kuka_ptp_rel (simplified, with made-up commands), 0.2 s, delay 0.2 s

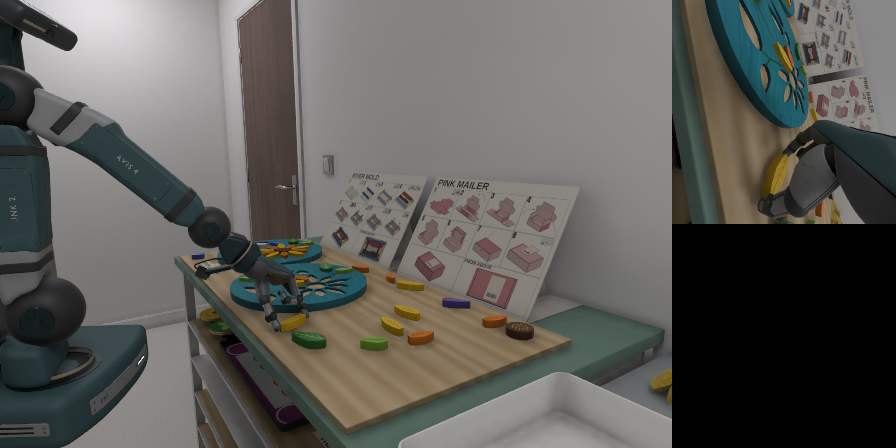R joints -19 -7 142 1 -42, 451 123 31, 36 -30 -88, 62 78 -2, 40, tips 15 10 125, 15 87 125, 6 43 67. Torso joints 482. Base. Camera 551 -696 362, -1 98 -17, 100 0 -3

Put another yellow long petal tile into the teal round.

PTP_REL {A1 -0.70, A2 -1.35, A3 -1.20, A4 2.46, A5 0.10}
GRIP(25.7)
